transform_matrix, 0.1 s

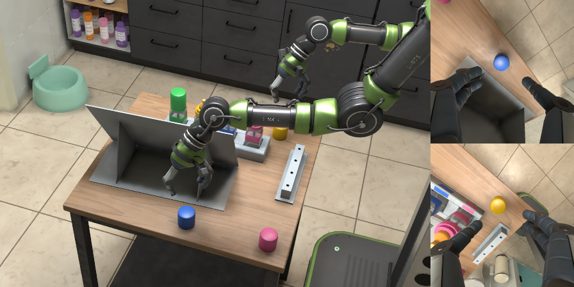R 434 -104 164, 0 -1 -100, -73 -68 1, 65, tips 0 -42 145, 12 41 146, -12 40 146. L 605 371 162, -1 1 -100, 72 69 0, 65, tips 0 42 145, 12 -41 146, -12 -41 146. Base. Camera 271 1388 1299, 19 -71 -68, -96 -29 4
right matrix: 0.681 -0.733 -0.004 0.434 -0.733 -0.681 -0.006 -0.104 0.001 0.007 -1.000 0.164; gripper: 0.065; thumb: 0.000 -0.042 0.145; index: 0.012 0.041 0.146; middle: -0.012 0.040 0.146
left matrix: -0.694 0.720 -0.006 0.605 0.720 0.694 0.006 0.371 0.008 0.000 -1.000 0.162; gripper: 0.065; thumb: 0.000 0.042 0.145; index: 0.012 -0.041 0.146; middle: -0.012 -0.041 0.146
base: 0.000 0.000 0.000

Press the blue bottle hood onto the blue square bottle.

right matrix: 0.697 -0.717 -0.003 0.440 -0.717 -0.697 -0.005 -0.088 0.002 0.005 -1.000 0.106; middle: -0.012 0.041 0.146
left matrix: -0.530 0.848 0.002 0.611 0.848 0.530 -0.003 0.368 -0.004 0.001 -1.000 0.103; gripper: 0.066; middle: -0.012 -0.041 0.147
